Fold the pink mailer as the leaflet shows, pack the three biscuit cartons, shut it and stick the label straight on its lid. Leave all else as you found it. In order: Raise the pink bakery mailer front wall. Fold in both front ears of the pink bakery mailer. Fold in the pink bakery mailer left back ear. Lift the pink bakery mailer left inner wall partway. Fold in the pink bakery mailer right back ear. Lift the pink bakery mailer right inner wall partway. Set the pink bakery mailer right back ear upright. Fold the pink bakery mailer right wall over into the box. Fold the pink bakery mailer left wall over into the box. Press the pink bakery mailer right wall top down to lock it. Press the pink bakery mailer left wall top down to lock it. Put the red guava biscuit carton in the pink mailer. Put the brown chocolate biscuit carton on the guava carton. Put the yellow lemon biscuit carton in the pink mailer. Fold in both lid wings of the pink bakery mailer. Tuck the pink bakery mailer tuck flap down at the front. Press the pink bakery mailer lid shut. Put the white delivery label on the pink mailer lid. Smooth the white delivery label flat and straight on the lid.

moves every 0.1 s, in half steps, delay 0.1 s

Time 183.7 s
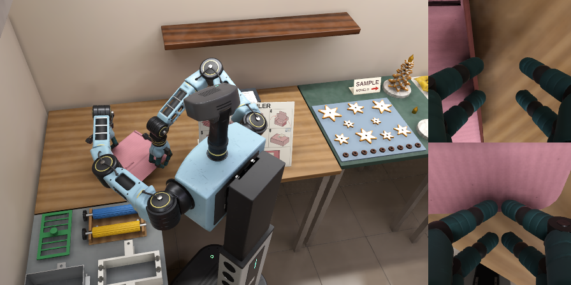C547 R451818517493600505561500579002t519491630i519509631m481509631r481491631e504725557 L389812537487599510422483560031t518526631i519478630m481479630r481525631e417757458

R519534483 Li500494502m500494502
R510530491 L500506500m500493502
R497512501501500503500t500499501 Li500493502m500492502
R488486510i500501500 Li500493502
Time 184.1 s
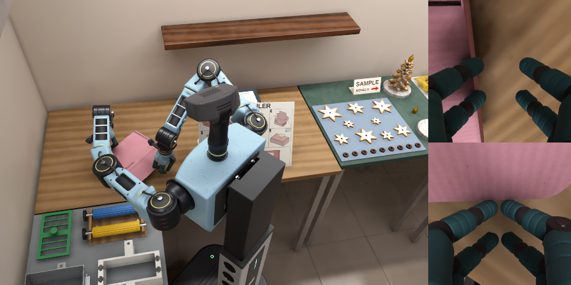C547 R453824515487599510561500579002t518490631i519509631m481509631r481491631e502726556 L389812537487599510422483560032t518526631i519478630m481478630r481525631e417756458

R477466517 Li500492502m500491502
R465452526
R457448531t501498501 Li500491502m500489502
R451448535t502497501 Li500490502m500488503
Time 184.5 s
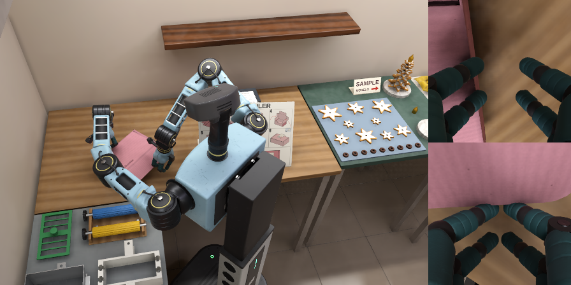C547 R451820517486599510561501579003t518492631i519511632m481509631r481491631e504724557 L388812537487599510422483560031t518526631i519478630m481479630r481525631e417756458

R450452537i500498499 Li500489502m500487503
R450456537 Lm500486503
R453472534t501497501 Li500489502m500486502
R460488528i500499500 Li500489502m500485502
